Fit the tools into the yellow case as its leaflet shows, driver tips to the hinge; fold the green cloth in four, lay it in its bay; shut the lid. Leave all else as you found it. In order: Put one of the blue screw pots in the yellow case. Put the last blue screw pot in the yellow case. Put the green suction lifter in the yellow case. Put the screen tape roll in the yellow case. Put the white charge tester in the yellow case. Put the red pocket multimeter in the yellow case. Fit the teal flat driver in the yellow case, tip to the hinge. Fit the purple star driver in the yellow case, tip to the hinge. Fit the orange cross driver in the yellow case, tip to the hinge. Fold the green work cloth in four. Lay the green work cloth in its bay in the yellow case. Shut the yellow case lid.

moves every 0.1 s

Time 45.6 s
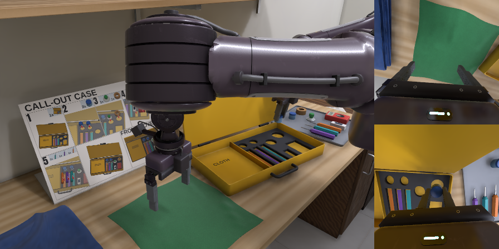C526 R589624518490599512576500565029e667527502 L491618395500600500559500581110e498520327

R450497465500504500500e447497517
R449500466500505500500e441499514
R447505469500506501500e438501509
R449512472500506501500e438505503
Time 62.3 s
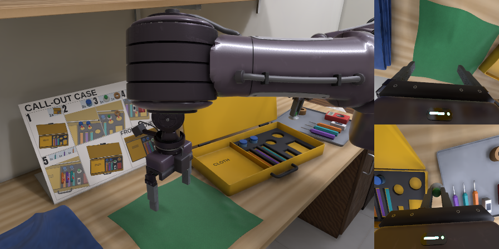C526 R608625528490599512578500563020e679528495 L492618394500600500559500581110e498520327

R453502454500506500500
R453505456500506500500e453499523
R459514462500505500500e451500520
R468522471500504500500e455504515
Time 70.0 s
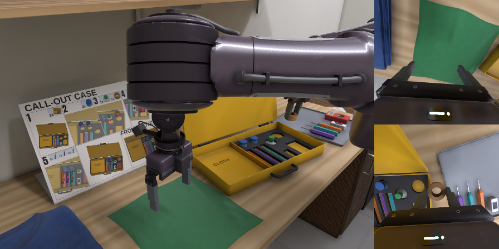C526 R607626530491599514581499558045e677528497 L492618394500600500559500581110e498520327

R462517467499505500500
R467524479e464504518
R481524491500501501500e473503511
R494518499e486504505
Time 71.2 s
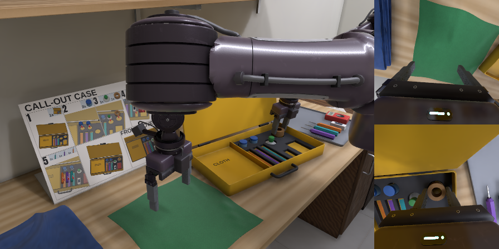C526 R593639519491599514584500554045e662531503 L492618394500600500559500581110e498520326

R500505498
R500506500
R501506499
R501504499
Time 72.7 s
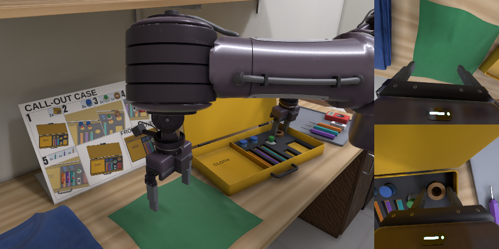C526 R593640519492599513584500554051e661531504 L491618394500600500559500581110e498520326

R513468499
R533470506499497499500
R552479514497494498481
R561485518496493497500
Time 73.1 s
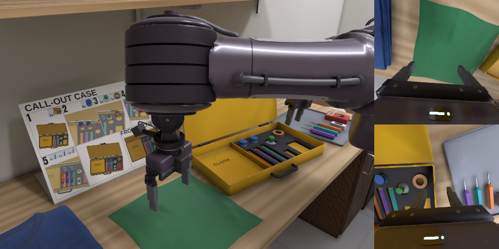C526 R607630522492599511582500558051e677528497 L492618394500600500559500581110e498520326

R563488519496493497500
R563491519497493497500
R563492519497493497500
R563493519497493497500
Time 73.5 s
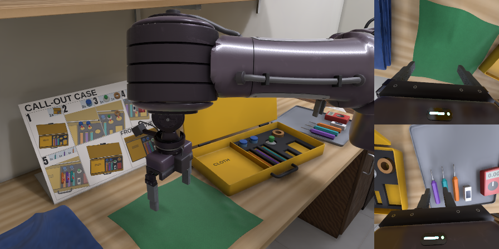C526 R635625532495600505575500566032e691527486 L492618394500600500559500581110e498520326

R563496519497493496500
R559500518497494496500
R553504516498495497500e503500497 Le499500502
R532513509e499503501
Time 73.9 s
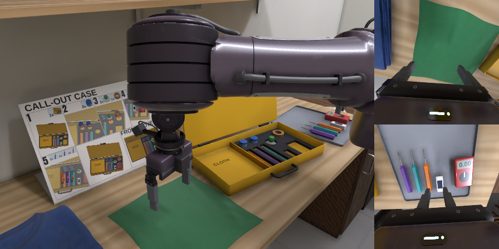C526 R663626541500600500568500573032e695525482 L492618395500600500559500581110e498520327

R512519502
R502513499
hold
hold
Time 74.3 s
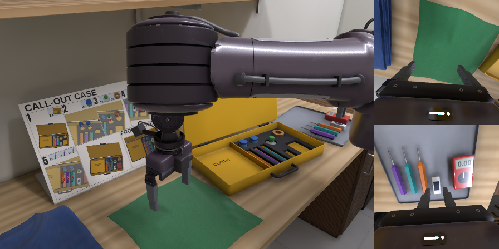C526 R664631541500600500568500574032e694526483 L492618394500600500559500581110e498521326

hold
R500511499
R499523500
R499525500
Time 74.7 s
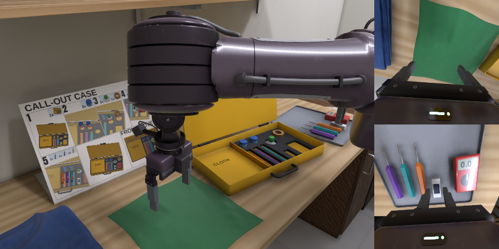C526 R664638541500600500568500574032e692526485 L492618394500600500559500581110e498521326

R500521500
R501511499
R500502498
hold
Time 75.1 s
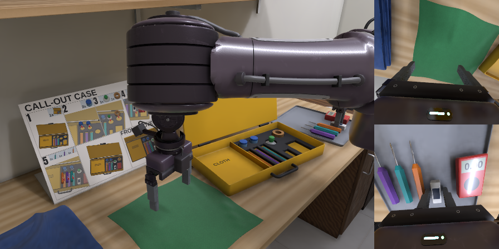C526 R664643541500600500568500573032e689527488 L492618394500600500559500581110e498521326

R500498498500500500487
hold
R500499500
hold
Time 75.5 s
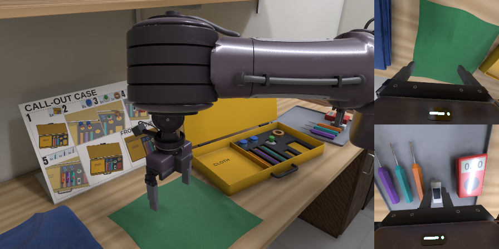C526 R664642542500600500568500573023e689527488 L492618394500600500559500581110e498521326

hold
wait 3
R499483497
R494468493
R480467482500502500500
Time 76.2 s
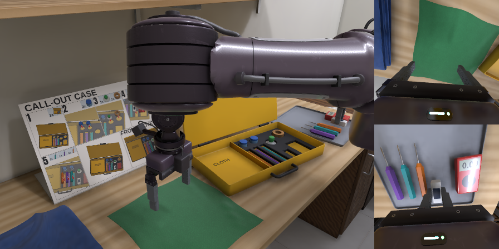C526 R663638541500600500568500573023e692526485 L492618395500600500559500581110e498521326

R465473469500504500500e510501490
R457481463500504500500e506502494
R454487461500505500500e499503501
R454491460499505500500
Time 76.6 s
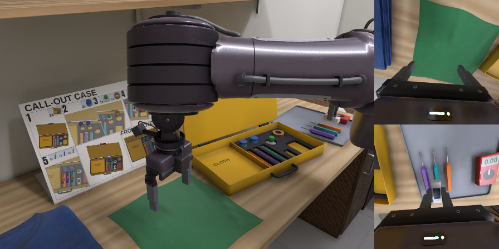C526 R645627525500600501573499569023e695526481 L492618394500600500559500581110e498520326

R454493460499505500500
R454496459500506500500
R453497459500506501500
R453498460500505501500
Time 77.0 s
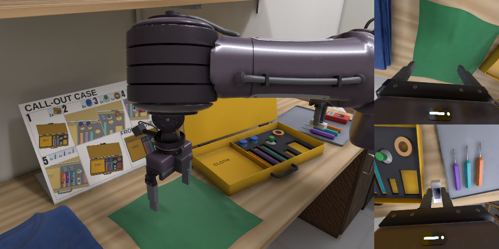C526 R624625508500600501578499562023e689527488 L492618394500600500559500581110e498520327

R453501460500505500500
R454505460499506500500
R456509461499505501500
R463517467500504501500e450506523
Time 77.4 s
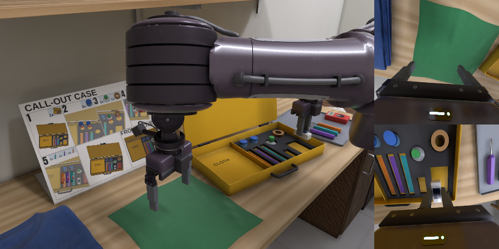C526 R603627490500600500583500556023e670529500 L491618394500600500559500581110e498520326

R473524475
R486523488
R497519496
R501510499
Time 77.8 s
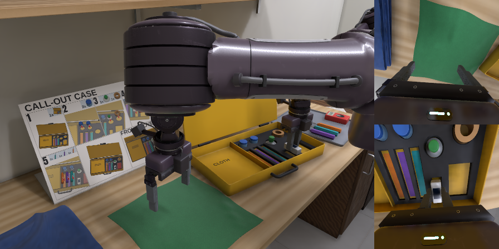C526 R596637483500600500584500554023e657532505 L491618394500600500559500581110e498520326

R502503500
hold
hold
hold
hold
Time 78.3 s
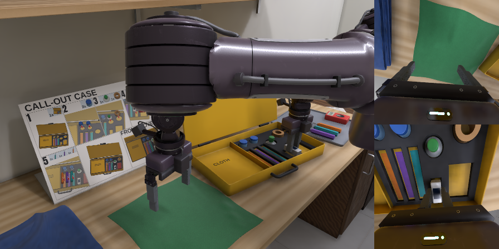C526 R596638484500600500584500554023e657533505 L492618394500600500559500581110e498520326

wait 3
R500501500500501500500
R500502500
R500503499
R501505499
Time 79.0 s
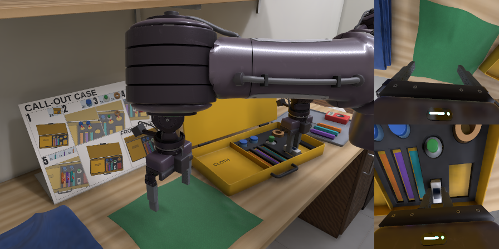C526 R596639484500600500584500554023e657533505 L492618394500600500559500581110e498520326

R501507500
R501506500
R500503499
hold
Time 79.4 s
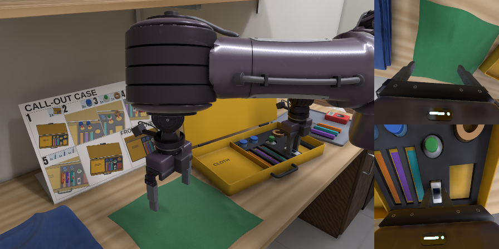C526 R596642484500600500585500553023e656534505 L492618394500600500559500581110e498520326

hold
R501499499
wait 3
R500499499500500500510
R500500500500500500506
hold
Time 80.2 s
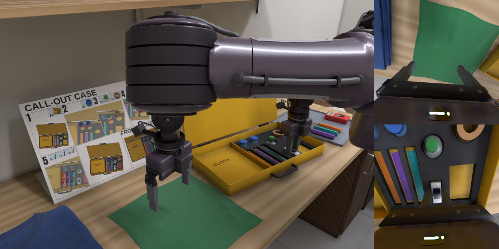C526 R596642484500600500584500554023e656534505 L492618394500600500559500581110e498520326

R501499499
hold
hold
R501494500
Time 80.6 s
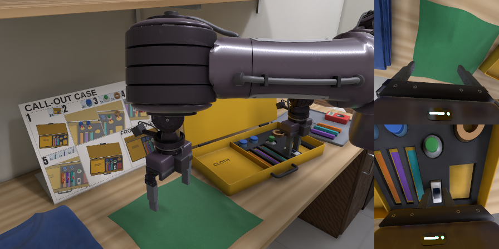C526 R596642484500600500584500554029e656534505 L492618394500600500559500581110e498520326

R503480502
R510471509500499500500
R525474524500497500500
R538482536500496500536
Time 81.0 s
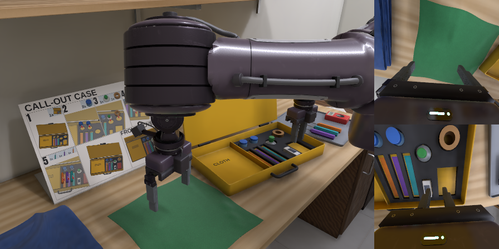C526 R603631492500600500583500556029e667530502 L491618394500600500559500581110e498520326

R543488541500495500500
R544491543500495500500
R543492544500495500500
R543494542501494499500
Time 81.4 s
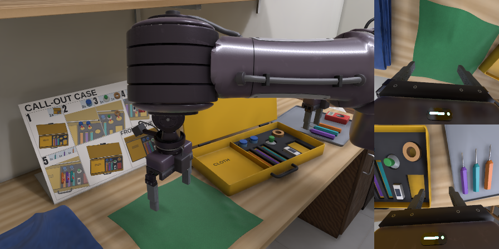C526 R622627512499600500578501562065e685527491 L492618394500600500559500581110e498520326

R543494542501494499500e516499485
R543495543500494500500e512500490
R543495543500494500500e507500494
R543496542501494500500e502500498
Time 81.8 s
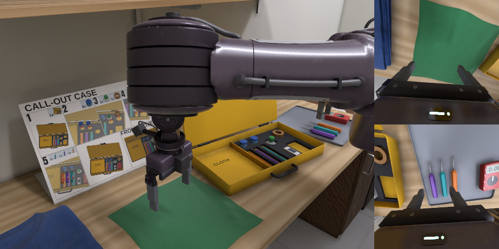C526 R642625531500600500572501570065e691526485 L492618394500600500559500581110e498521326

R543497542501494500500e498501502
R543497542501494499500e494500507
R543496542501494499500e489501511
R542498541501495500500
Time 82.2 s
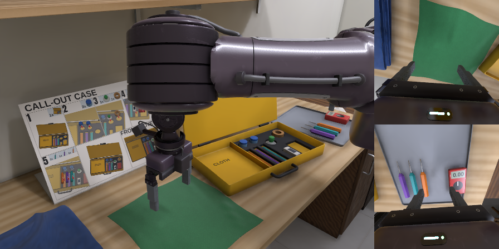C526 R661624551500600500565501576065e689526487 L492618394500600500559500581110e498520326

R538503539501496500500
R531509530500497499500
R516516515
R505517504
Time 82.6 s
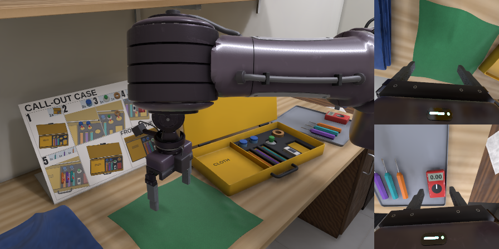C526 R672630562500600499563501578065e680528494 L492618395500600500559500581110e498520326

R501509499
hold
R500499498501500500500
hold
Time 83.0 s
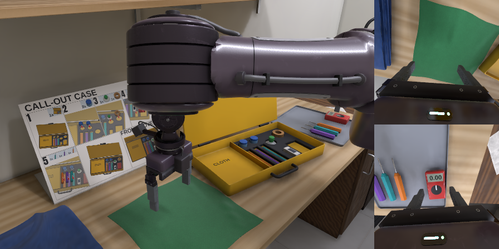C526 R672631562500600500563500578065e680528495 L492618394500600500559500581110e498520326

hold
R500510498
R501522497
R501525498
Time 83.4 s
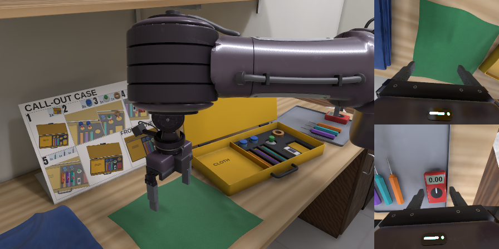C526 R672637561500600500563500578065e678529496 L492618394500600500559500581110e498520326

R500521498
R500511498
hold
hold
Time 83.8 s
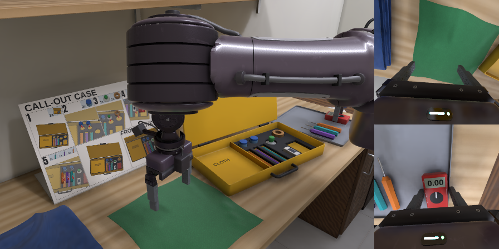C526 R672643561500600500563500578065e675531498 L492618394500600500559500581110e498520326

R500499499500500500486
hold
hold
hold
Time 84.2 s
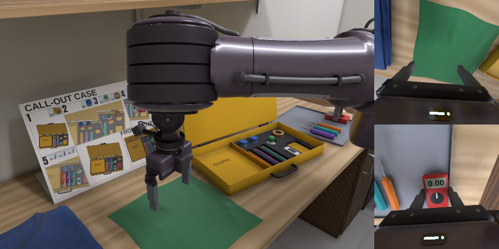C526 R672643561500600500563500578056e675531498 L492618394500600500559500581110e498520326

hold
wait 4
R500498498
hold
hold
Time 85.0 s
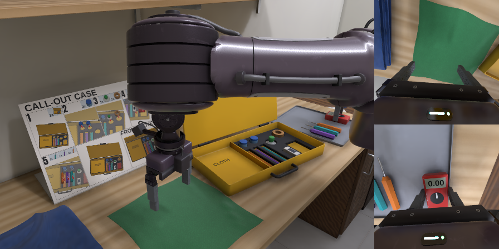C526 R672643561500600500563500578055e675531498 L492618394500600500559500581110e498520326

R498481497
R494466492
R481466478500502500500
R467473464500505500500
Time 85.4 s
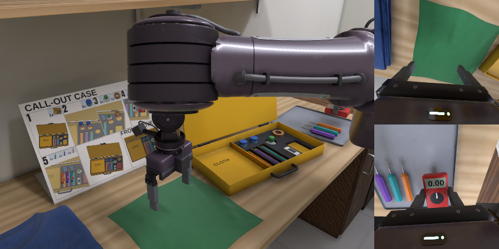C526 R666631555500600500565500576055e683527492 L492618394500600500559500581110e498520326

R459481458500506500500e521497482
R456487456500506501500e514501486
R455491455499506501500e509501491
R456493454499507500500e503500497
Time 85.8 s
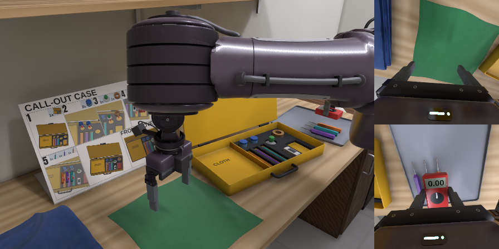C526 R646626535500600500572500570055e692526485 L492618394500600500559500581110e498520326

R457496454500507500500e499501501
R456497454500507501500e494502506
R456498454499507501500
R456501454499507500500
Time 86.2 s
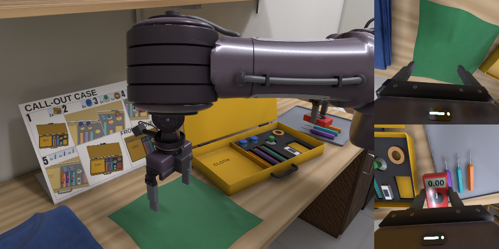C526 R629625518500600501578500562055e690527487 L492618394500600500559500581110e498520326

R457505455500507500500
R458509456500506500500
R464517462499505501500
R473524471500503501500
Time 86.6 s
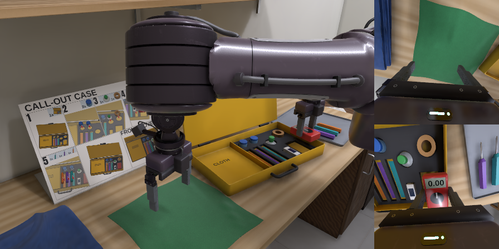C526 R611630499500600500584499555055e677528496 L491618394500600500559500581110e498520326

R486523484
R497519495
R501510499
hold
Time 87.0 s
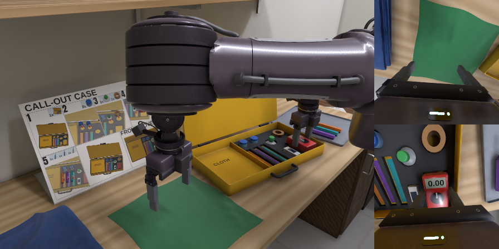C526 R607638495500600500584500554055e671531500 L492618394500600500559500581110e498520326

hold
hold
hold
hold
R500500500
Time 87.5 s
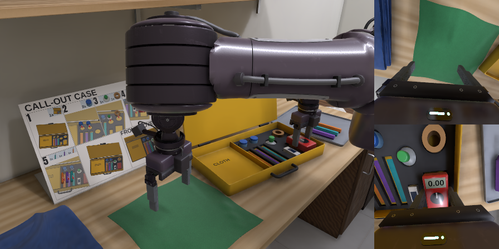C526 R607638495500600501584500554055e671531500 L492618394500600500559500581110e498520326

hold
hold
R501499499500501500500
hold
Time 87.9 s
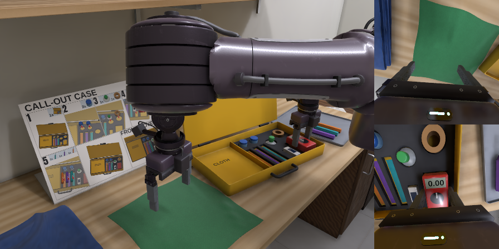C526 R607639495500600500584500554055e671531500 L492618394500600500559500581110e498520326

R501499499500500500500
hold
R500500498500499500500
R500502498
R501504498
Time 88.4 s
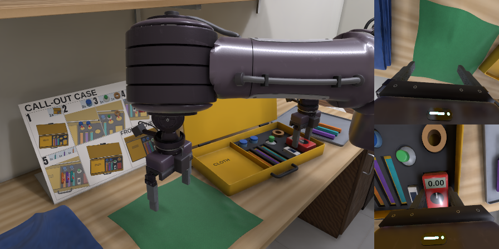C526 R607639495500600500584500554055e671531500 L492618394500600500559500581110e498520326

R501505499
R501506499
R500504499
R500501499
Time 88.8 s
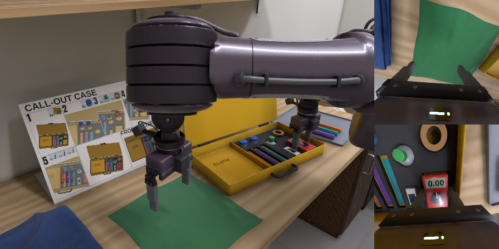C526 R607642495500600500584500554055e670532500 L492618394500600500559500581110e498520326

hold
hold
R500500499500500500510
R500500499500500500506
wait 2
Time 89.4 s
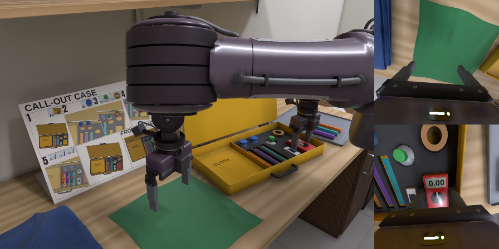C526 R607642495500600500584500554061e669532500 L492618394500600500559500581110e498520326

R502491500
R503475501
R513469510500498500500
R530475524500495500500
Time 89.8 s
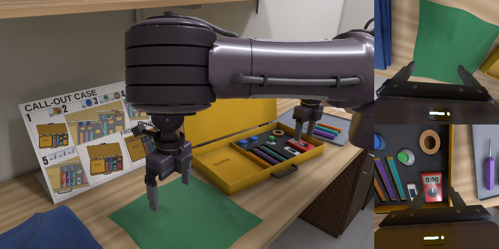C526 R611632498500600500582500557061e675529498 L491618394500600500559500581110e498520326

R542483535500492500468
R546488539500491500500e531496476 Le499500502
R547490539500491500500e524498478
R546493539500491500500e517498482
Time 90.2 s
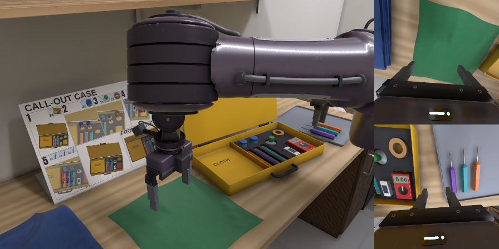C526 R632627516499600500574501567039e690526486 L492617394500600500559500581110e498520326

R544496537501492499500e511498489
R540500534501493499500e506499494
R530507524501494500500
R514516511
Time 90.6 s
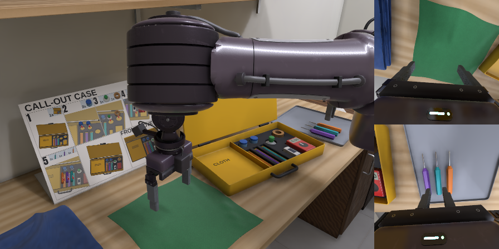C526 R647629529499600500567500574029e694526483 L492618394500600500559500581110e498521326

R504516502
R500507499
R499501498
hold
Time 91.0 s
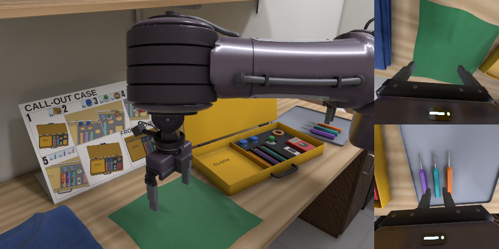C526 R647633530500600500567500574029e693526484 L492618394500600500559500581110e498520326

hold
hold
R500511500
R500522501
R500524500
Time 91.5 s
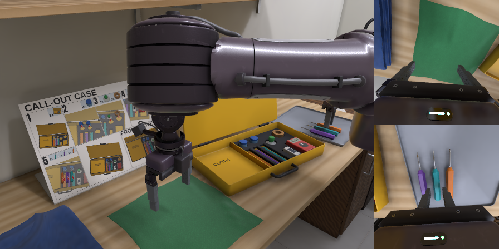C526 R647636530500600500567500574029e690526486 L492618394500600500559500581110e498521326

R500521499500501500500
R501511499
R501502499
hold
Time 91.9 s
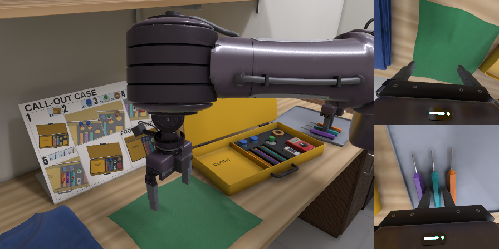C526 R647644530500600500568500573029e688527489 L492618394500600500559500581110e498520326

R500499499500500500486
R500499499
hold
hold
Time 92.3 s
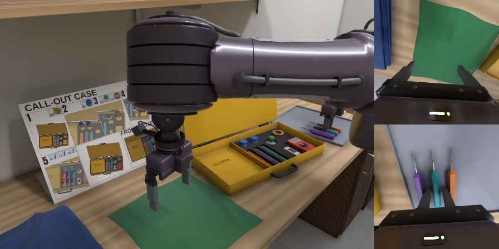C526 R647644530500600500568500573027e688527489 L492618394500600500559500581110e498520326

hold
hold
hold
hold
R498482497
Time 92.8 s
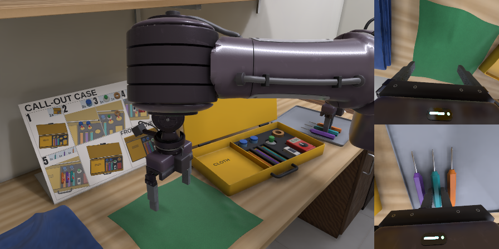C526 R647644530500600500568500573019e688527489 L492618394500600500559500581110e498520326

R493466493
R478467481500502500500
R461475468500504500500
R453482462500505499500
